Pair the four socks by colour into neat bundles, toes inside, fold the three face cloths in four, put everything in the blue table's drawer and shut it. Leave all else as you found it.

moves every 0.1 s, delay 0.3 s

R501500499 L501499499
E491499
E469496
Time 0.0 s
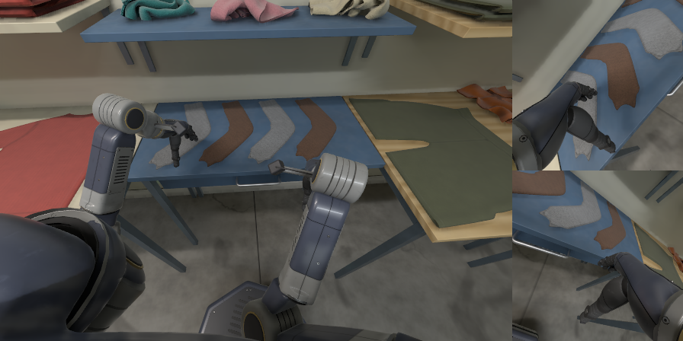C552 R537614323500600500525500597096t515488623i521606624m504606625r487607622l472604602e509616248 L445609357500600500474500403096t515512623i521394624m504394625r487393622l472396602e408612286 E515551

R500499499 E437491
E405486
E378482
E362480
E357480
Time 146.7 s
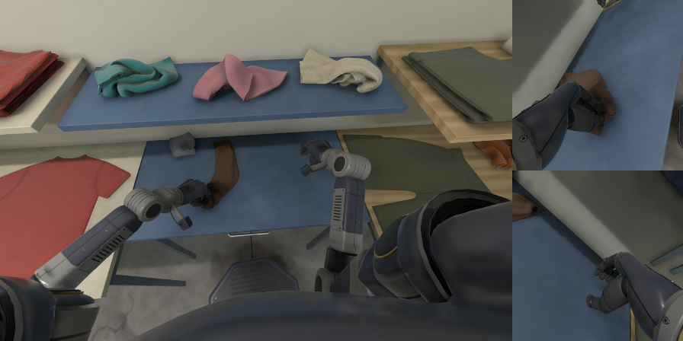C558 R548647351495598520477479595042t515518624i521575625m504575625r487576622l472577609e549633247 L454663316503600504440505421000t516459624i518442624m502449627r488452622l472415610e389606232 E490558

L506486505499499500500
L508487507498500501500
L509488509498500502500
L509491510497500502500
L509493511497500503500
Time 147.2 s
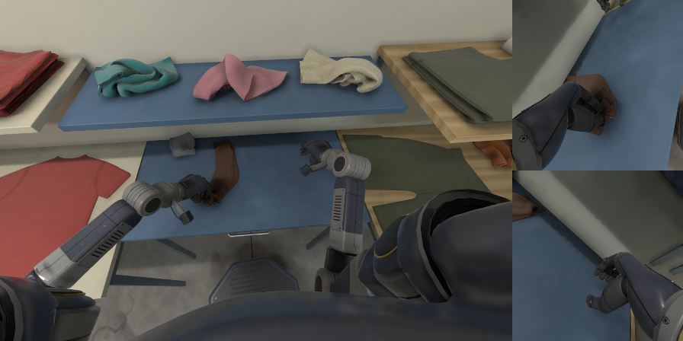C558 R548647351495598520477479595042t515518624i521575625m504575625r487576622l472577609e549633247 L456657318503600503440504420000t516459624i518442624m502449627r488452622l472415610e389606235 E490558

L510494512497500503500
L511495512496500503500
L511497513496500504500
L511498513496500504500
L511500513495500503500
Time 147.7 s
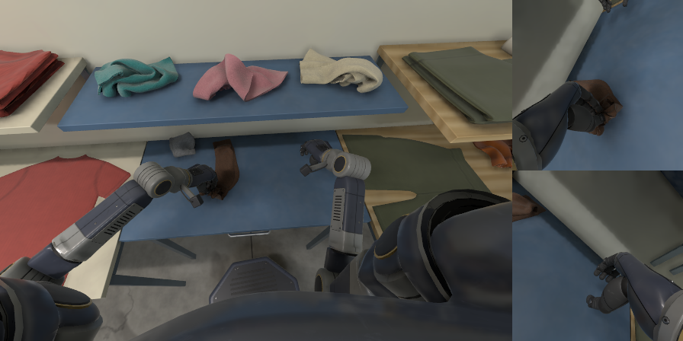C558 R548647351496598520477479595042t515518624i521575625m504575625r487576622l472577609e549633247 L461653324498600497440497420000t516459624i518442624m502449627r488452622l472415610e391606248 E490558

L511502513495500503500
L511503512496499504500
L511505511496500504500
L510507511495500504500
L508509510495500504500
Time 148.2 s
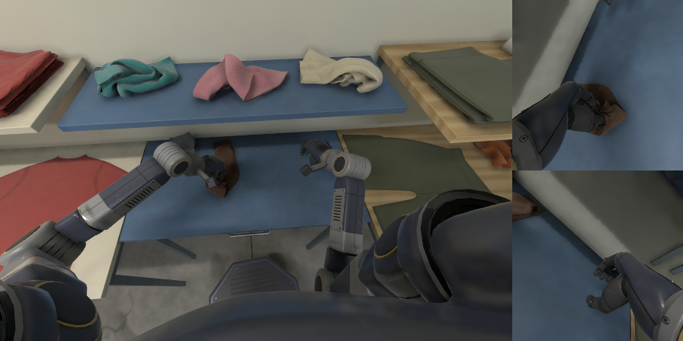C558 R548647351496598520477479595042t515518624i521575625m504575625r487576622l472577609e549633247 L466653331492599488440486421000t516459624i518442624m502449627r488452622l472415610e396604265 E490558

L507510508495500504500
L506510506496500504500
L504508504497500503500
L502505502498500501500
L500502500
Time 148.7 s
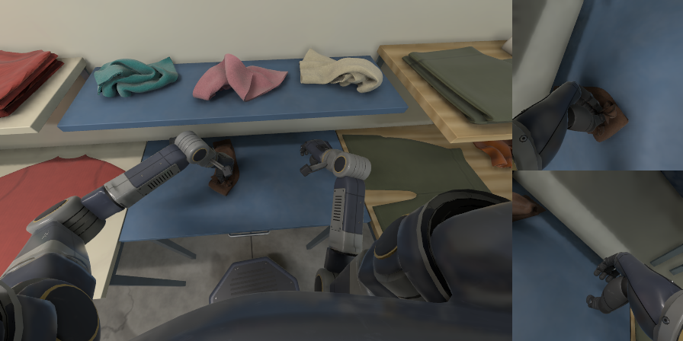C558 R548647351495598520477479595042t515518624i521575625m504575625r487576622l472577609e548633247 L470657337484596479442473423000t516459624i518442624m502449627r488452622l472415610e403602278 E490558

L500501499500500500500
L500500499
hold
Lm503514493
L501499500501500499500t503470484i502513494m503509494r499496500l500501500
L501499501503500498500t500493495i502499499m501493498r499488501l500504500
L501499501504500498500t498516500i501486501m499480498r500478500l500507500
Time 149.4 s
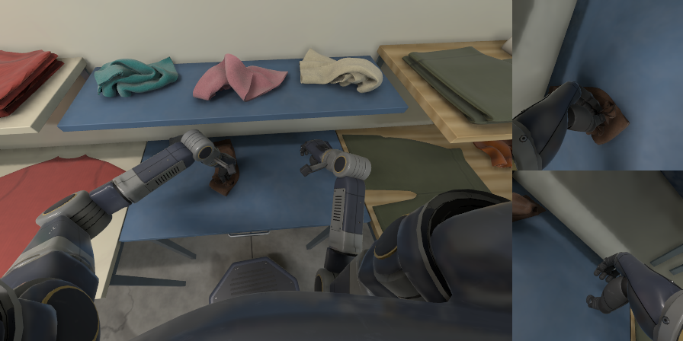C558 R548647351495598520477479595042t515518624i521575625m504575625r487576622l472577609e548633247 L471660338482595475443469424000t516459624i518442624m502450627r488452622l472415610e406601281 E490558

L502500501503500498500t497523501i501483502m500478499r498476501
L503500501503500497500t497527501i501483501m500481499r501485499
L502499502504500497500t499514500i501493500m500491500r501493499l500501499e497501496
L502499502504500498500t500504500m500498500r501498499
L502499502504500498500t500498500i500502500
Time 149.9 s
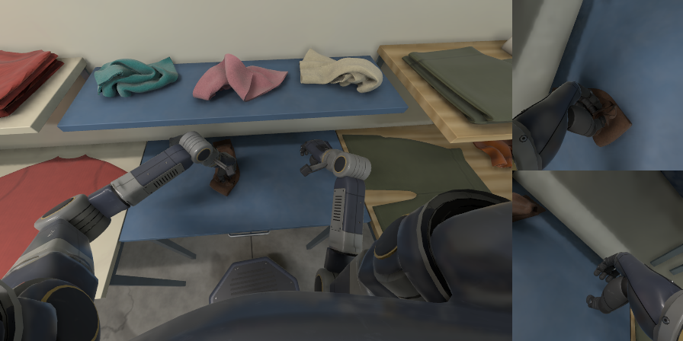C558 R548647351495598520477479595042t515518624i521575625m504575625r487576622l472577609e548633247 L472660339484597479442474423023t516470624i520431625m504432625r487432622l472421610e405603279 E490558

L503499502503500497500
L503499502503500497500
L503500503504500497500
L503500502504500498500
L503499503504500498500
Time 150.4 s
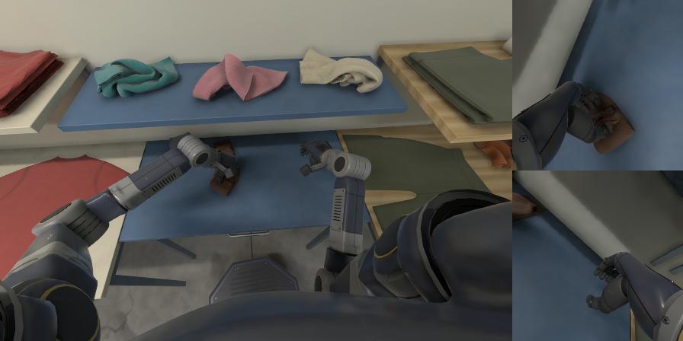C558 R548647351495598520477479595042t515518624i521575625m504575625r487576622l472577609e548633247 L474659341489598486441482422043t515482624i521425625m504424625r487424622l472422609e404604277 E490558

L503499503503500497500
L503500503503500497500
L503500504504500498500
L504499504504500498500
L504499504503499497500
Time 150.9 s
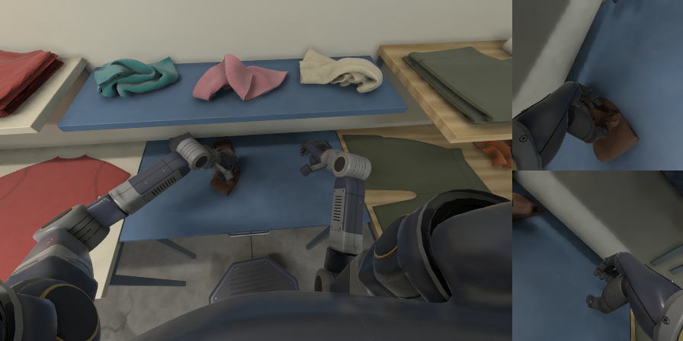C558 R548647351495598520477479595042t515518624i521575625m504575625r487576622l472577609e548633247 L476659343495600493440491421042t515482624i521425625m504424625r487424622l472422609e404606274 E490558

L504500505504500497500
L504500505504500498500
L504500502502500498500
L502499500501500499500
hold
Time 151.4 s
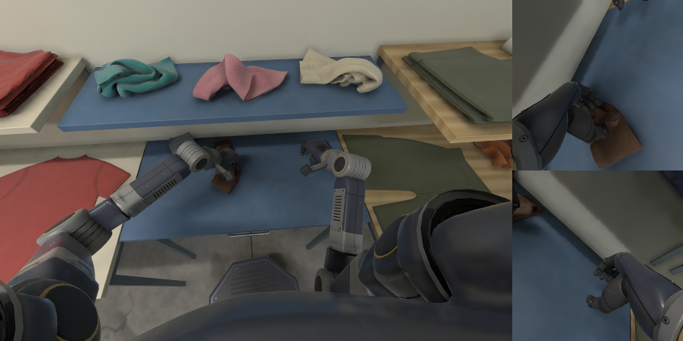C558 R548647351495598520477479595042t515518624i521575625m504575625r487576622l472577609e548633247 L478660346499600499440499420042t515482624i521425625m504424625r487424622l472422609e405608273 E490558

hold
hold
L500496499501500499500
L500492498502500498500
L499486497504500497500
L498483496505500496500
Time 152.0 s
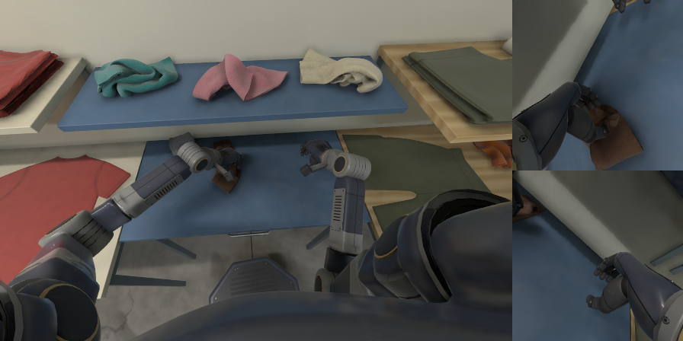C558 R548647351495598520477479595042t515518624i521575625m504575625r487576622l472577609e548633247 L479660347501600501440502420042t515482624i521425625m504424625r487424622l472422609e405608272 E490558

L496488494504500497500e492500489
L494496492503500498500
L491499488502500498500
L489500483
L485499479501500500500
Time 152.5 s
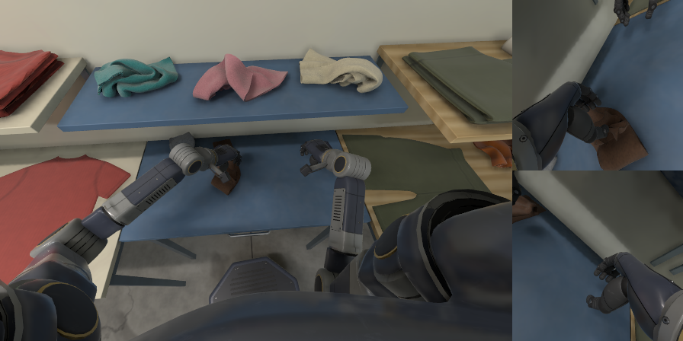C558 R548647351495598520477479595042t515518624i521575625m504575625r487576622l472577609e548633247 L478653346506599508440510420042t515482624i521425625m504424625r487424622l472422609e402609268 E490558

L482499476501500500500
L482500476
L483500478
L487500483
L492500489
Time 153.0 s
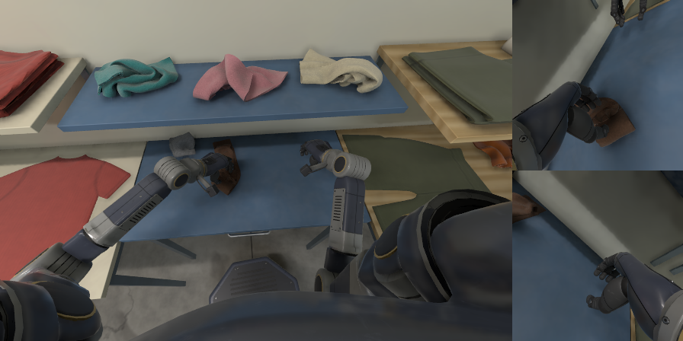C558 R548647351495598520477479595042t515518624i521575625m504575625r487576622l472577609e548633247 L471653337508599511441514421042t515482624i521425625m504424625r487424622l472422609e397612254 E490558

L497500494
hold
hold
hold
L503501501t500497500i500502500m500501500r500501500l500501500
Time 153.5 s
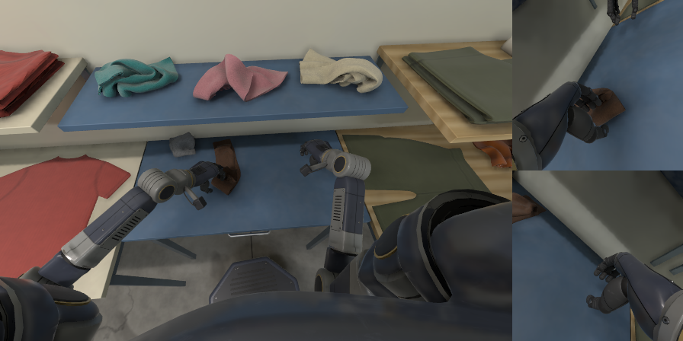C558 R548647351495598520477479595042t515518624i521575625m504575625r487576622l472577609e549633247 L465653329508599511441514421042t515482624i521425625m504424625r487424622l472422609e394611244 E490558

L506504503t501493499i500504499m500502499
L508509505t500498500i500502500m500501500
L509512507501499500500t500502500i500499500
L507514505
L504514502
L502511500
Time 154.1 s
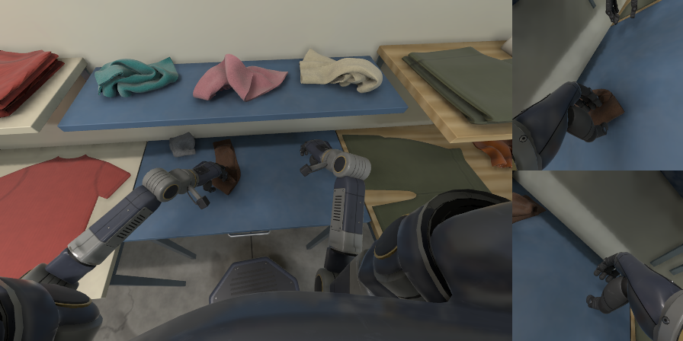C558 R548647351495598520477479595042t515518624i521575625m504575625r487576622l472577609e549633247 L467656331508599511440513421035t515477624i521428625m504426625r487425622l472423609e396612246 E490558

L501508499e500500501
L500505499
L500502499
hold
hold
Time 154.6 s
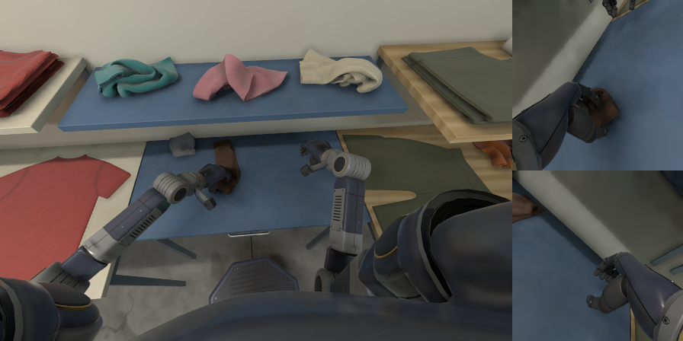C558 R548647351495598520477479595042t515518624i521575625m504575625r487576622l472577609e549633247 L469662333508599512441514420040t515481624i521426625m504426625r487425622l472423609e398614247 E490558

hold
L500501499
L500502499
hold
L500502499i500499501
hold
L500503499499500500500
Li501499500
L500502499i501498500
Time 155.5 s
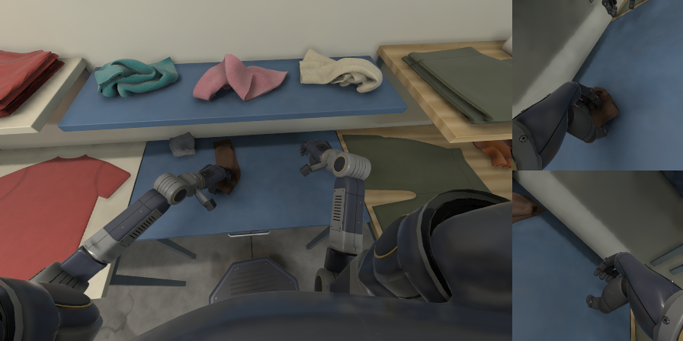C558 R548647351495598520477479595042t515518624i521575625m504575625r487576622l472577609e549633247 L469663333508599512441515420040t515481624i521426625m504426625r487425622l472423609e398614247 E490558

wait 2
L501502499t500497500i500504500m500504500r500504500l500505500
L501502500t500496500i500505500r500505500l500506500
L502502501i500505500m500504500r500505500l501506500
L502501501t500497500i500505500m500504500r500505500l501506500
L501502500t500497500i500505500m500504500r500505500l500505500
L501502500i500505500m500504501r500505500l500505500
